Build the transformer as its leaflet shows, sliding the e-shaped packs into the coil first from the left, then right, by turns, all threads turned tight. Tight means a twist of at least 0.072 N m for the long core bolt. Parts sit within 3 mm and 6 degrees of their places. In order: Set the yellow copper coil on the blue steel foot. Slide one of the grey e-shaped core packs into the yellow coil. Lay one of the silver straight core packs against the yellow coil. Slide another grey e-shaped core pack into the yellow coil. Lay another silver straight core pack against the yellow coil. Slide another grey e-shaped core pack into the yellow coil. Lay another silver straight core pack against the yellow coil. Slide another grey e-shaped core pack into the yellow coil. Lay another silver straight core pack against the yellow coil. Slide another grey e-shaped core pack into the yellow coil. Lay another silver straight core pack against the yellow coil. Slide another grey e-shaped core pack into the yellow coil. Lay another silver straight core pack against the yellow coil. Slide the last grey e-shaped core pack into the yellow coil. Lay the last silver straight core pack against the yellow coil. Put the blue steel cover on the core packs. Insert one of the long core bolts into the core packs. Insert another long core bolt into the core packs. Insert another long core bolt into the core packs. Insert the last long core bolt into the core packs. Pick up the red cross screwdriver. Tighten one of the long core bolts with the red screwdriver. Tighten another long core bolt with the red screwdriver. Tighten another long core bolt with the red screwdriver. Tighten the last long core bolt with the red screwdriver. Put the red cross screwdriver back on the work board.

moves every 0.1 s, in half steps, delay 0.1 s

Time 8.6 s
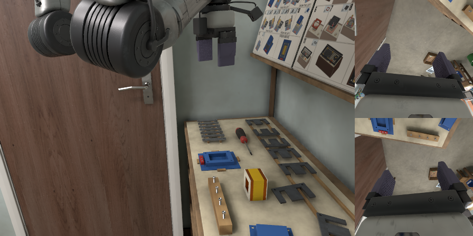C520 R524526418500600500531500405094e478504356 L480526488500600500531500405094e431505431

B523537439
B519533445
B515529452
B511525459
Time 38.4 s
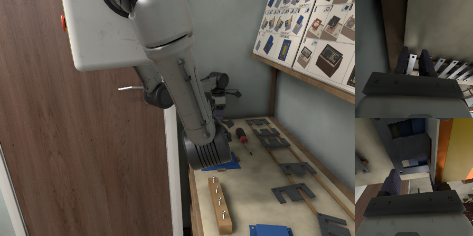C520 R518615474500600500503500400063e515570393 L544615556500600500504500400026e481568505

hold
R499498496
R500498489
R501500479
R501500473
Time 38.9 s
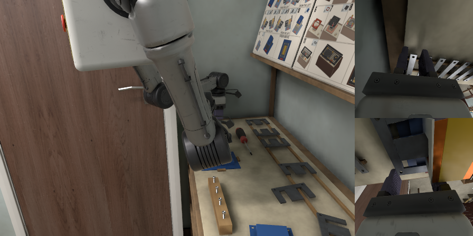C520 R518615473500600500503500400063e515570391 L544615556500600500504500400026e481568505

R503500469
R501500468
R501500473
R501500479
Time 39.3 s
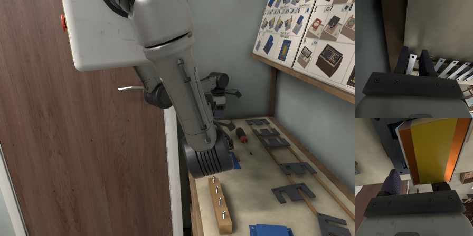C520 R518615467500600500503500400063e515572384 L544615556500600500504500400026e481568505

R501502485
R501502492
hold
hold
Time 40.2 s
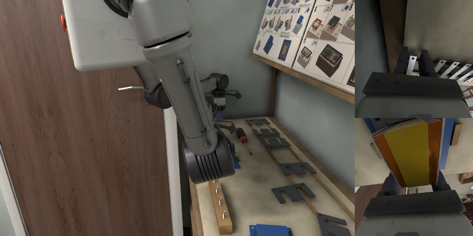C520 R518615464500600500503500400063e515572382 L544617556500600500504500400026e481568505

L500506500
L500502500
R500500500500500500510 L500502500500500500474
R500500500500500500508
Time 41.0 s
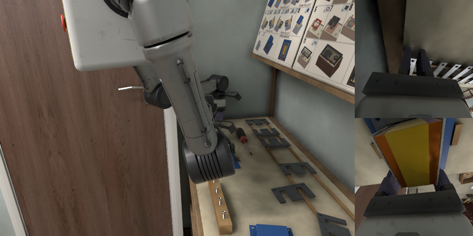C520 R518615464500600500503500400071e515572382 L544618556500600500504500400015e481568505

R501498498 L500498500
R498490499e508498496 L499492497
R493480495 L500484494
R485470476 L501470479
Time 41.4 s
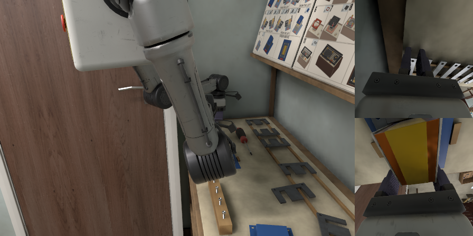C520 R518613464500600500503500400071e516572382 L544616556500600500504500400015e480568504

R476464447 L501456460
R475466415 L501456430
R478472395500500500500 L502462410
R488474385e499496389 L503472397499500497500
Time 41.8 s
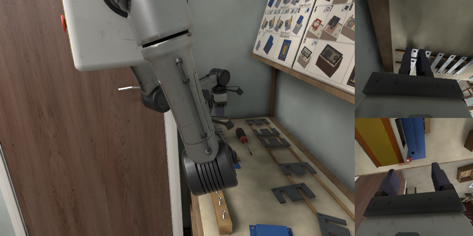C520 R513606448500600500503500400071e514573367 L544607543501600500504500400015e478571496

R495476384e504486387 L504478393
R505476383e509478384 L504480393
R516476385 L505480391500502500500
R528474387 L503480391501502498500
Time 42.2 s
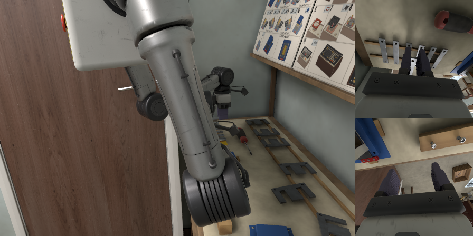C520 R514601424500600500503500400071e515569343 L545603521502600500503500400015e475573480

R534474393 L502480393
R531480413 L504480393499500497500e478500448
R524486438 L504480393e475502470
R513492471 L501480396e474504482
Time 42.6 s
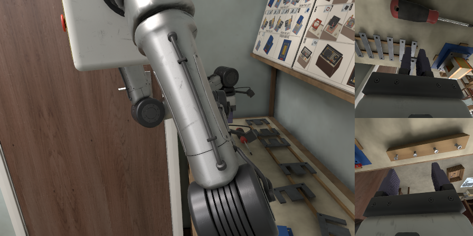C520 R520596405500600500503500400071e518560324 L546598498504600500503500400015e470573469

R503498491 L501482403e480504491
L501488437498500499500e488502498
L502496477
hold
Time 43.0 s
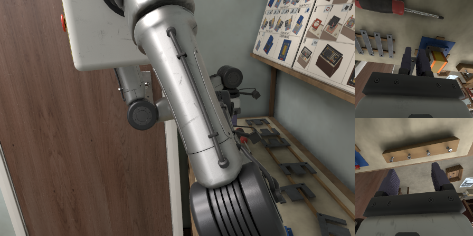C520 R520596404500600500503500400071e518559323 L546596484504600500503500400015e467574468

hold
hold
hold
L503492456501500498500e494500494
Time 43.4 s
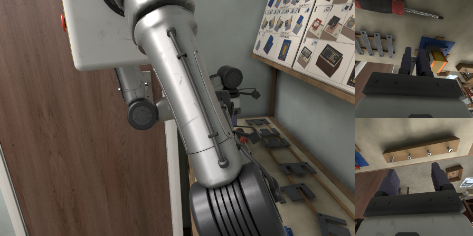C520 R520596404500600500503500400071e518559323 L546596484504600500503499400015e467574468

L504486412e492500487
L502490388501500498500e493500489
L502498393e496500494
L501516407e496500494
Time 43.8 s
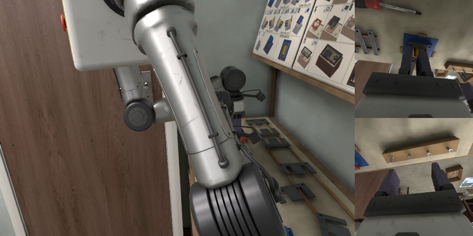C520 R520596404500600500503500400071e518559323 L546594464506600501503500400015e466574466

L502536422e492500487
L498560446498500499500
L496570471
L493560495
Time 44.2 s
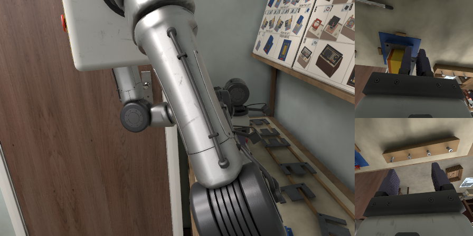C520 R520596404500600500503500400071e518559323 L546605452506600500503500400015e464574464

L493542508
L494524511
L495514509
hold
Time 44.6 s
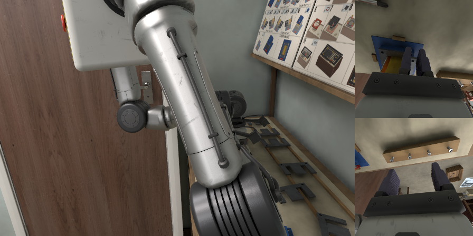C520 R520596404500600500503500400071e518559323 L545611454506600500503500400015e461574465

hold
hold
L497502501
L497506503
L497510503
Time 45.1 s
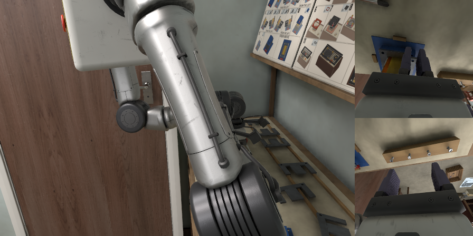C520 R520596404500600500503500400071e518559323 L545612454506600500503500400015e461575465

L499510502500500500510
L500504500501500498507
hold
hold
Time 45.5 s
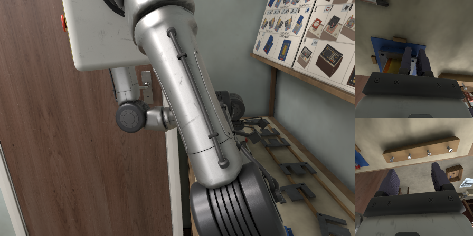C520 R520596404500600500503500400071e518559323 L544613454507600500503500400015e460575466

L500500500
hold
R503500499500502500506
R517504489500514500500 L504492501
R534510476498530499500 L509482505499500502504
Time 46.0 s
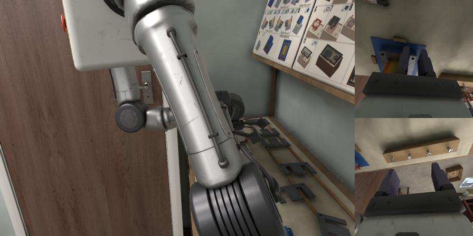C520 R521596404500600500501500400071e518558322 L544613454507600500503500400022e461575466

R557514459496548501500e498480470 L513474528
R574518448495562502500e499476466 L516474557
R580520443495570502500e495476466 L513484588501500503500
R580522443495572502500 L506496604
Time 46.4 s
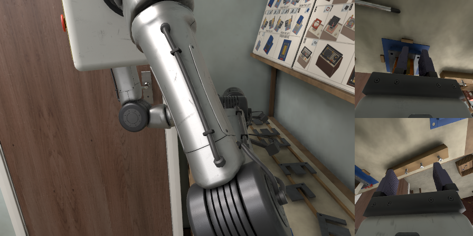C520 R533599395498600497465497406077e517554315 L547608462506600500503500400026e464575471

R579522445496570505500 L496502613
R579520445496570505500 L486504612501500503500
R580520443496570505500 L474502608501500504500
R580520443496570505500 L463502604
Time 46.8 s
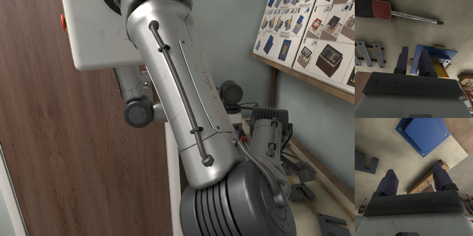C520 R550604383493600496423492437077e515552312 L546609485504600500503500400026e462575484

R579520445499570504500 L448504598499500502500
R576522446499570504500e504504506 L436506592501500503500
R577528445498570506500e509506512 L426506584501500504500
R581532446500568506500e512510519 L421506578
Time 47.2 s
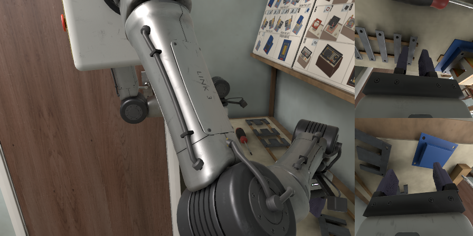C520 R566608372488599500402488483077e516553313 L534609506502600500503500400026e451575495

R574526452501564504500 L425512569
R561518460501556503500 L434520555501500503500
R537514473499536502500 L459522532
R517514487500516500500 L485520514
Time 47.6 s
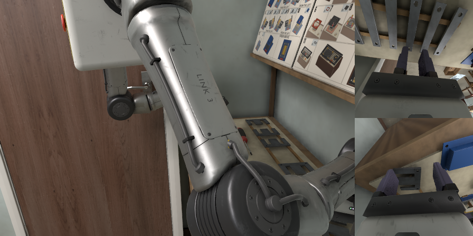C520 R580613362486599507405484526077e518555317 L519612519500600500503500400026e440573500

R505510498 L497512501
hold
hold
hold
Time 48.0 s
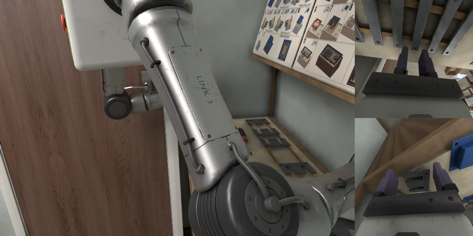C520 R582615361486599507406484529077e518555318 L518614519500600500503500400026e439573500

hold
hold
R499500502493502502500
R499502502489504502500
R497506503489502502500
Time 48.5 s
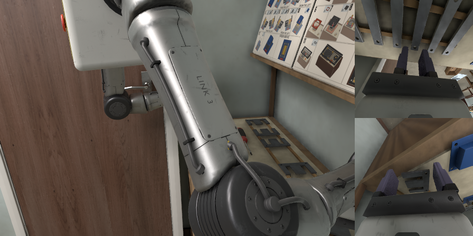C520 R581615361485599504406485531077e519556319 L518614519500600500503500400026e439573500

R496510501491502501500
R496510499
R498508499498500499460
R500504500500500500460
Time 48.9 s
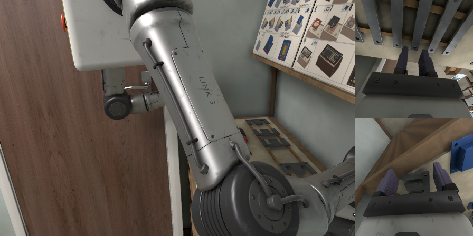C520 R581617361485599499407486533077e519556320 L518614519500600501503501400026e439573500

R500502500500500500460
R502500501500500500460
R500500500500500500460
R500500500500500500490
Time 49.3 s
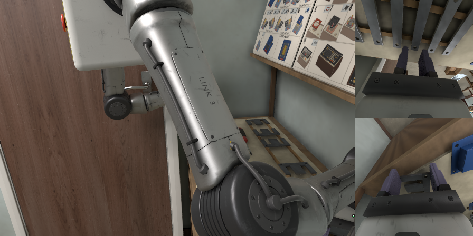C520 R581617361485599499406486532063e519556320 L519614519500600500503500400026e439573500

R500498500500500500490
R500494500500498500490
R499488504
R495482515501490498500
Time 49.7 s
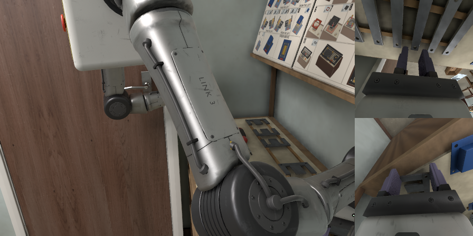C520 R581616362485599499406486532063e519556320 L518614519500600500503500400026e439573500

R488480528501480498500
R477480547501466498500
R468480565501452496500
R463486580503442497500
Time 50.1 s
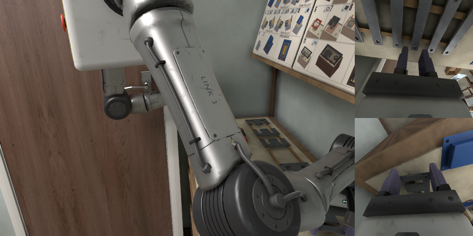C520 R576612371487599496401488509063e520556321 L519614519500600501503500400026e439573500

R460490588503438497500e518506521
R459490592504436495500
R457490591504434495500
R456494593505434498500
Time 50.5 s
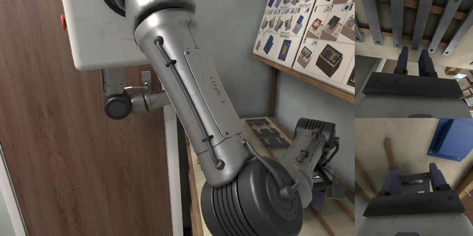C520 R568610389493600493407491463063e524558326 L519614519500600501503501400026e439573500

R456496593505434498500
R458494593505434498500
R458494593507434498500e527510550
R456496593506436500500e528510552
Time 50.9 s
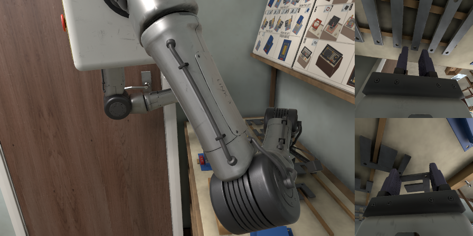C520 R559609409499600494435495424063e528561336 L518614519500600501503501400026e439573500

R456498593506434500500e526510558
R456498593506434500500e522510563
R457500591506438502500e521506567 L499500502
R464506585504446501500e517506565
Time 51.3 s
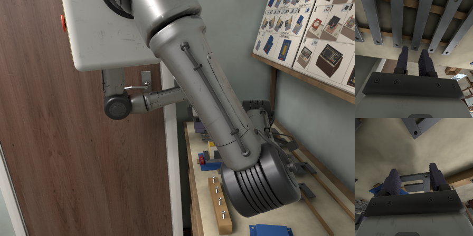C520 R549609428501600498477498403063e533563349 L518614519500600501503501400026e439573500

R469510574504456501500e514504562
R479512558504470501500
R487512542502480501500
R495510526
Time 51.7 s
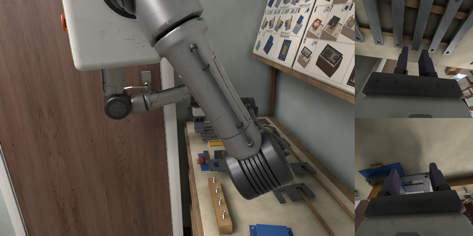C520 R545612441501600500502500400063e535564360 L518614520500600501503501400026e439573500

R497504514
R498500506
R499500502501500503500
hold
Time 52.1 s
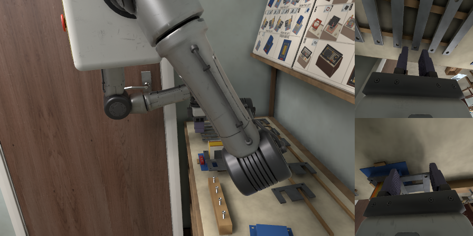C520 R544613443500600500503500400063e535564362 L518614520500600501503500400026e439573500

hold
R501500503
R500502506500502500500
R500502513
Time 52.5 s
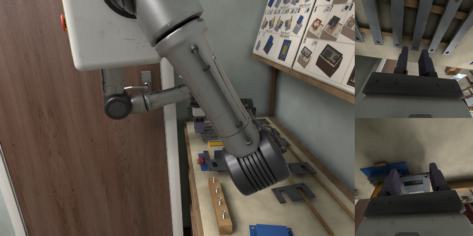C520 R544613444500600500503500400063e535564363 L518614520500600500503500400026e439573500

R498502516
R499500521
R500500519
R500500517
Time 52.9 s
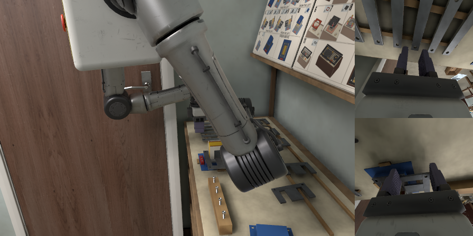C520 R544614448500600500502500400063e534565366 L518614520500600501503501400026e439573500

R500498513
R500498506
hold
R500500500
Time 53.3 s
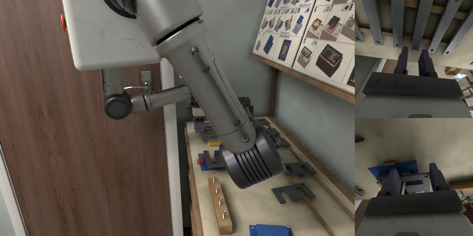C520 R544614449500600501502501400063e534565368 L518614520500600500503500400026e439573500

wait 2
R500498506499500502500
R498498512
R499498521
R499500527
